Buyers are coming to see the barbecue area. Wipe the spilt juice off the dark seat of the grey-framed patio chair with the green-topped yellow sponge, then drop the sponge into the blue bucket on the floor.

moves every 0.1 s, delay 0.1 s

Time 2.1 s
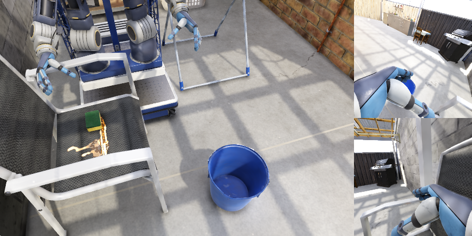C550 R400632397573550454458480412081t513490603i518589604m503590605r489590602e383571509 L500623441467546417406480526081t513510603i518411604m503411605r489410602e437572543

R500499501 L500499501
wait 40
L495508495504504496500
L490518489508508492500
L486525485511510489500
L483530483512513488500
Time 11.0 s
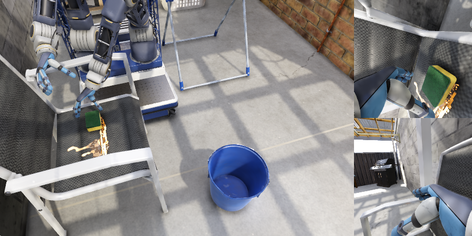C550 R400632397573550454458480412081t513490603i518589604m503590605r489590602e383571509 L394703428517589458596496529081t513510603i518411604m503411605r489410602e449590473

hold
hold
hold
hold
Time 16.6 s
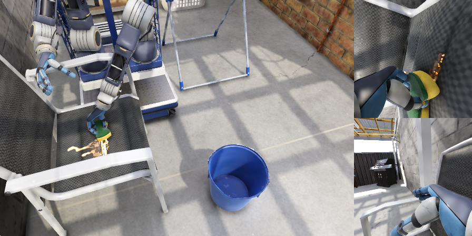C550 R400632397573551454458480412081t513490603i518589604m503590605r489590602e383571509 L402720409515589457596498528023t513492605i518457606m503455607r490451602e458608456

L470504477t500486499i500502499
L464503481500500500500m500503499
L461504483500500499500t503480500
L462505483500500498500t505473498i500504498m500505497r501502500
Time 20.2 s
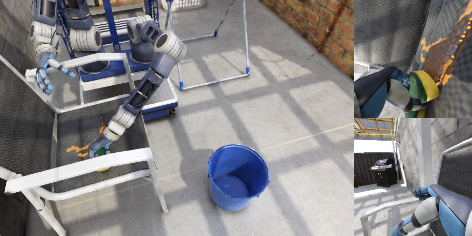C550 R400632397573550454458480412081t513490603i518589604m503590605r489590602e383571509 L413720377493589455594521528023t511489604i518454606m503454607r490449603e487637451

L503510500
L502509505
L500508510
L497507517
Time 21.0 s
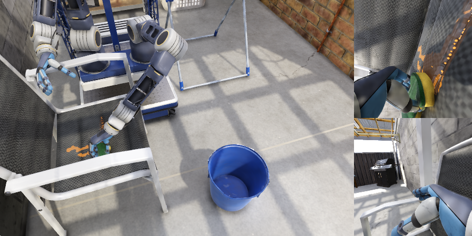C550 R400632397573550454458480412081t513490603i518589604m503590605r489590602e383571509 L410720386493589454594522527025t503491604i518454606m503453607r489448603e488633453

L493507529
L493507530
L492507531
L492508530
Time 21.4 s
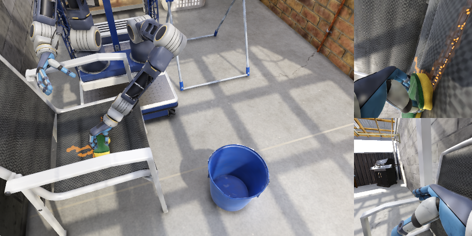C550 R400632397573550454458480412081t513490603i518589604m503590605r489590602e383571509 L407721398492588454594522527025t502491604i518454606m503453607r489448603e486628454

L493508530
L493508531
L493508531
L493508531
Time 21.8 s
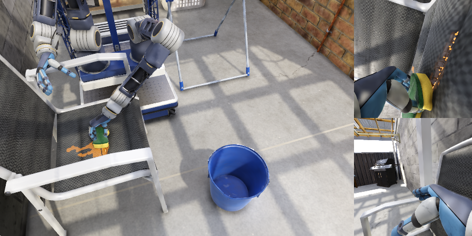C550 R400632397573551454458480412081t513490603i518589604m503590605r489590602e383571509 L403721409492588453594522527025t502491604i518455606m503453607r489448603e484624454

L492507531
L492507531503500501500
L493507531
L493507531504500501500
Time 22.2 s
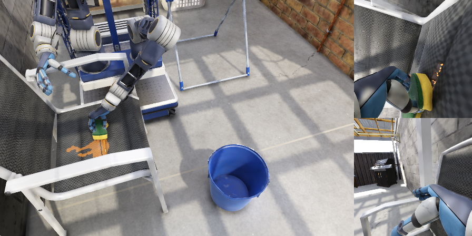C550 R400632397573551454458480412081t513490603i518589604m503590605r489590602e383571509 L400721420492588454594523527025t502491603i518455606m503453607r489448603e480622454

L493506530505501501500
L493506531505501501500
L493506530504500501500
L494506528504500501500
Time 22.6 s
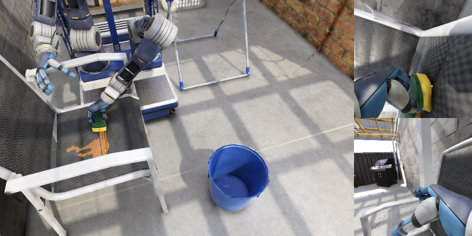C550 R400632397573550454458480412081t513490603i518589604m503590605r489590602e383571509 L397721431491590457594523527025t501491603i518455606m503453607r489448603e477620454

L495506524504500501500
L497506516
L499507509503500501500
hold
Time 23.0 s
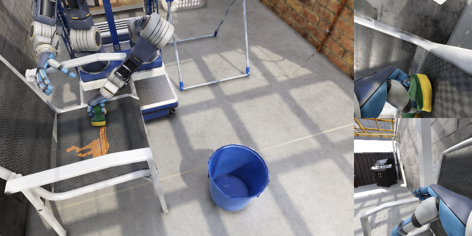C550 R400632397573551454458480412081t513490603i518589604m503590605r489590602e383571509 L395720438490591459594523527025t501491603i518455606m503453607r489448603e475620453

hold
hold
L507491498
L515483494
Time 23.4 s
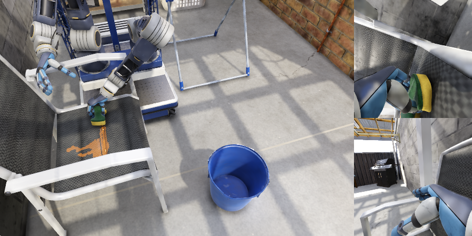C550 R400632397573551454458480412081t513490603i518589604m503590605r489590602e383571509 L395720438490591460594522527025t502491603i518454606m503453607r489448603e477618455

L524476488
L532471484
L542474482500497501500
L550482484500493502500
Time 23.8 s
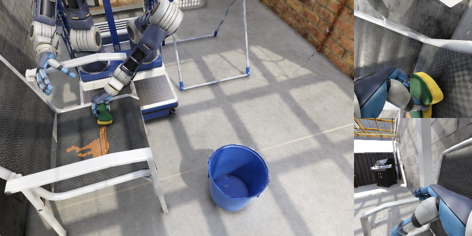C550 R400632397573550454458480412081t513490603i518589604m503590605r489590602e383571509 L407709432490592461593523528027t512493605i518454607m503454607r490450603e491608469

L553489485499491503500e548506536
L554493486499489503500e546512536
L555495486499487504500e540513536
L555496486498487504500e535513536
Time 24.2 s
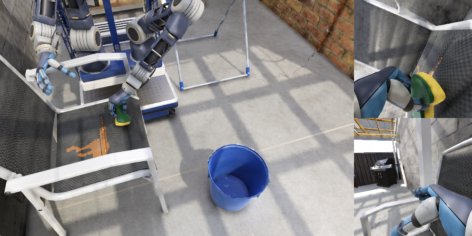C550 R400632397573550454458480412081t513490603i518589604m503590605r489590602e383571509 L431704425492591459587527542027t513493605i518454607m503454607r490450603e510612486

L554498486498486504500e531515534
L554499485498485504500
L554500485497484504500
L554502484497483504500
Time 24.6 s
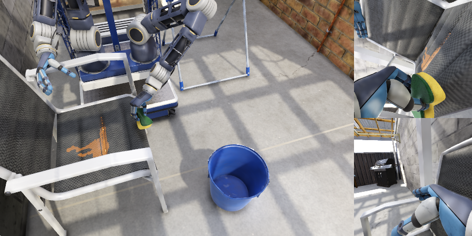C550 R400632397573550454458480412081t513490603i518589604m503590605r489590602e383571509 L459704418496589454571535561027t513493605i518454607m503454607r490450603e522619500

L554504484497483504500
L553505485496482504500
L553506484496482504500
L553507484496482503500
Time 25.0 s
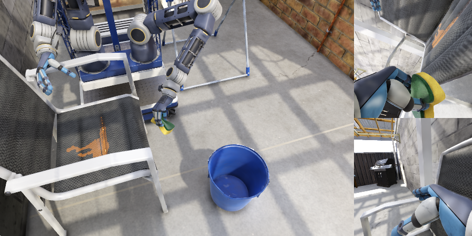C550 R400632397573550454458480412081t513490603i518589604m503590605r489590602e383571509 L480706411502587450553541574027t513493605i518454607m503454607r490450603e529627508

L552508484495482502500e510521508
L552508484495482503500
L553508483495482503500
L553507483495482502500
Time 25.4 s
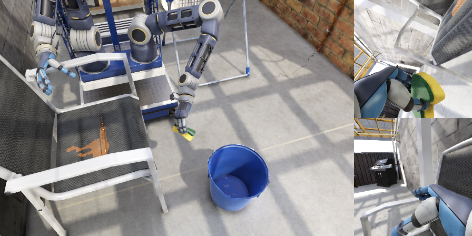C550 R400632397573551454458480412081t513490603i518589604m503590605r489590602e383571509 L504709404512583446529549582027t513493605i518454607m503454607r490450603e533636511

L552507484495483501500
L552508484495484501500
L551511483495485500500e504526493
L550514483495485500500e503530490
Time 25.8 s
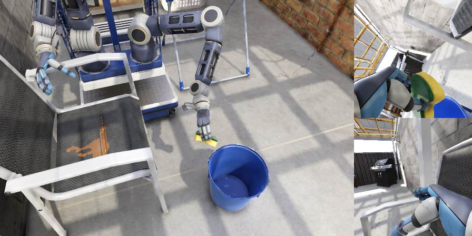C550 R400632397573551454458480412081t513490603i518589604m503590605r489590602e383571509 L529713396525580445507555583027t513493605i518454607m503454607r490450603e535645509

L548520485495486500500e502533490
L545527486496487500500e500538487
L539535487496488500500
L534541489497489499500
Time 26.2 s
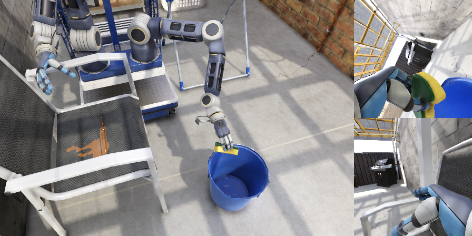C550 R400632397573551454458480412081t513490603i518589604m503590605r489590602e383571509 L552727389537576446488561578027t513493605i518454607m503454607r490450603e535662503

L526543492498492499500
L518541494498495500500
L513534496e490538493
L508525497e492529495
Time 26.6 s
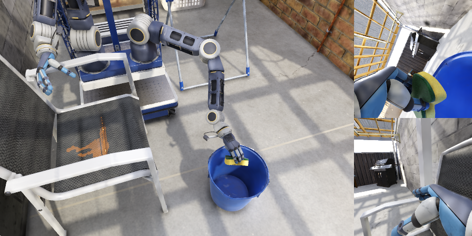C550 R400632397573551454458480412081t513490603i518589604m503590605r489590602e383570509 L561745386541575448481563575027t513493605i518454607m503454607r490450603e530681498

L504513499e495516498
Le498505500
L500499500
hold
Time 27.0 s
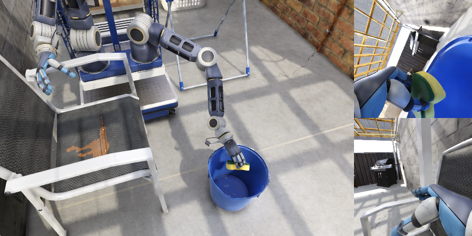C550 R400632397573551454458480412081t513490603i518589604m503590605r489590602e383570509 L563748385541574448481563575027t513493605i518454607m503454607r490450603e529685497

hold
Lt500487500i499504499
Lt500494501i500493501m500493501r499491502
Lt500507501i500475502m500477502r500478503
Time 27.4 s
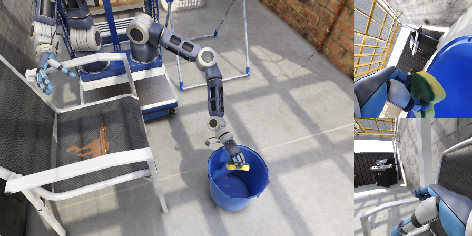C550 R400632397573551454458480412081t513490603i518589604m503590605r489590602e383570509 L563748385541574448481563575030t512495605i518452607m503453608r489449603e529685497

Lt500515499i500464499m500461499r500466501
Lt501514497i499463495m501467497r501474499
Lt501512496i499471492r501484498
Lt500504499i500489497m500490497r500489497
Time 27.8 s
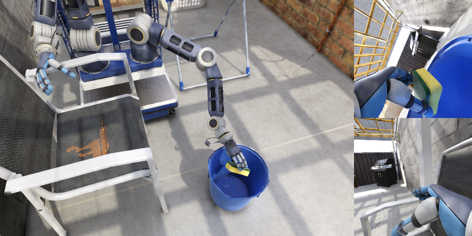C550 R400632397573551454458480412081t513490603i518589604m503590605r489590602e383570509 L563748385541574448481563575081t513510603i517412604m504414607r490417604e529685497

Li500499500r500493498
hold
hold
L500496501t500499500
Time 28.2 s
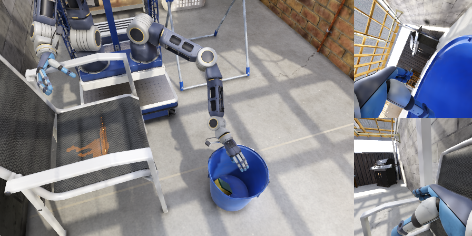C550 R400632397573551454458480412081t513490603i518589604m503590605r489590602e383570509 L563748385541574448481563575081t512511603i518411604m503410605r490410602e529685497

L500484501
L500470500
L500459500
L500453501
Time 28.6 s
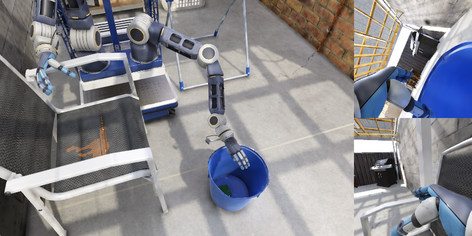C550 R400632397573551454458480412081t513490603i518589604m503590605r489590602e383570509 L563737385542574448481563575081t512510603i517412605m503410605r490410602e532675498

L500452501e506459506
L500454500e504464505
L500460500
L500469500
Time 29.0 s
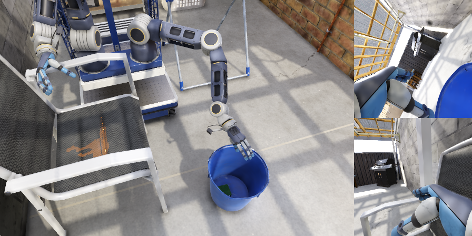C550 R400632397573550453458480412081t513490603i518589604m503590605r489590602e383570509 L563719385542574448481563575081t512510603i517412605m503410605r490410602e534658500

L500483500
hold
hold
hold
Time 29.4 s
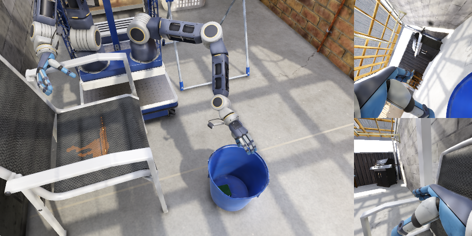C550 R400632397573551454458480412081t513490603i518589604m503590605r489590602e383570509 L563713385541575448481563575081t512510603i517412605m503410605r490410602e533654501

hold
hold
hold
hold
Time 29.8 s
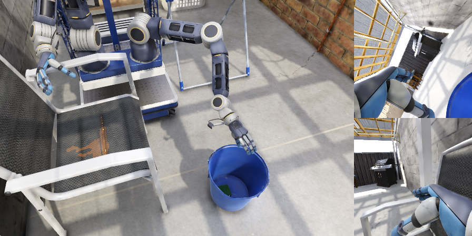C550 R400632397573551454458480412081t513490603i518589604m503590605r489590602e383570509 L563713385541574448481563575081t512510603i517412605m503410605r490410602e533654501

hold
hold
hold
hold
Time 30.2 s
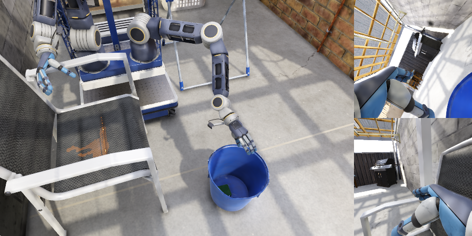C550 R400632397573551454458480412081t513490603i518589604m503590605r489590602e383570509 L563713385541574448481563575081t512510603i517412605m503410605r490410602e533654501

hold
hold
hold
hold
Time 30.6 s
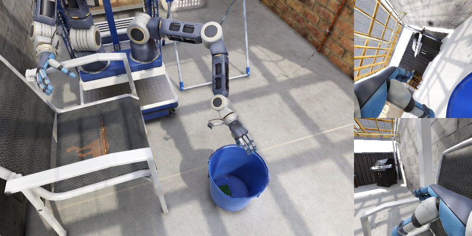C550 R400632397573551454458480412081t513490603i518589604m503590605r489590602e383570509 L563713385541574448481563575081t512510603i517412605m503410605r490410602e533654501

hold
hold
hold
hold
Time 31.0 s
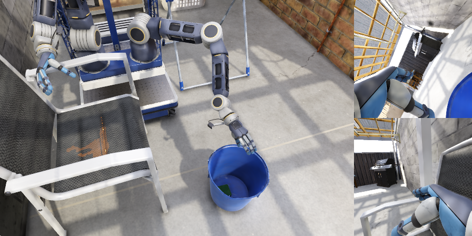C550 R400632397573551454458480412081t513490603i518589604m503590605r489590602e383570509 L563713385541574448481563575081t512510603i517412605m503410605r490410602e533654501

hold
hold
hold
hold
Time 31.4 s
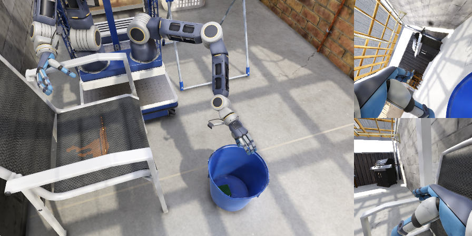C550 R400632397573551454458480412081t513490603i518589604m503590605r489590602e383570509 L563713385541574448481563575081t512510603i517412605m503410605r490410602e533654501

hold
hold
hold
hold
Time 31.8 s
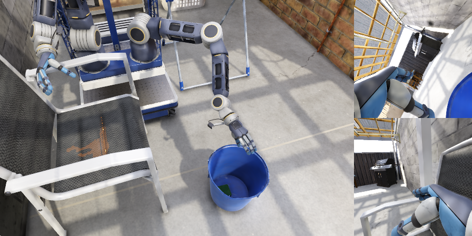C550 R400632397573551454458480412081t513490603i518589604m503590605r489590602e383570509 L563713385541574448481563575081t512510603i517412605m503410605r490410602e533654501

hold
hold
hold
hold
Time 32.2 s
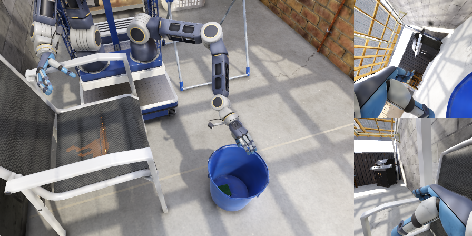C550 R400632397573551454458480412081t513490603i518589604m503590605r489590602e383570509 L563713385541574448481563575081t512510603i517412605m503410605r490410602e533654501

hold
hold
hold
hold
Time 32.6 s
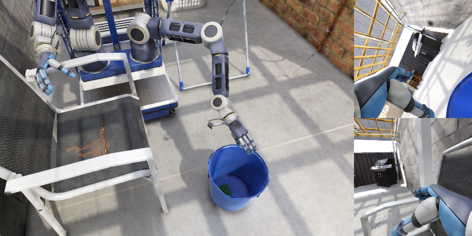C550 R400632397573551454458480412081t513490603i518589604m503590605r489590602e383570509 L563713385541574448481563575081t512510603i517412605m503410605r490410602e533654501

done
